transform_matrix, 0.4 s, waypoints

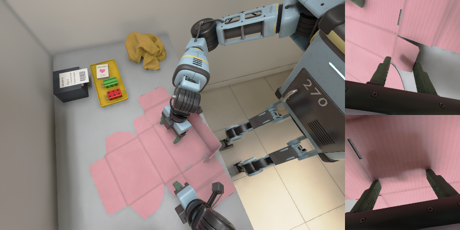R 538 -153 17, 26 7 -96, -25 97 0, 90. L 579 71 50, 11 -43 -89, -21 87 -45, 45. Base. Camera 629 43 646, -18 -38 -91, -94 34 5
right matrix: -0.931 -0.252 0.263 0.538 -0.242 0.968 0.068 -0.153 -0.272 0.000 -0.962 0.017; gripper: 0.090
left matrix: -0.972 -0.208 0.112 0.579 -0.236 0.870 -0.433 0.071 -0.007 -0.447 -0.894 0.050; gripper: 0.045
base: 0.000 0.000 0.000

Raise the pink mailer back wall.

right matrix: -0.935 -0.257 0.245 0.535 -0.247 0.966 0.073 -0.153 -0.255 0.007 -0.967 0.006
left matrix: -0.973 -0.202 0.110 0.588 -0.230 0.858 -0.459 0.028 -0.002 -0.472 -0.882 0.074; gripper: 0.044
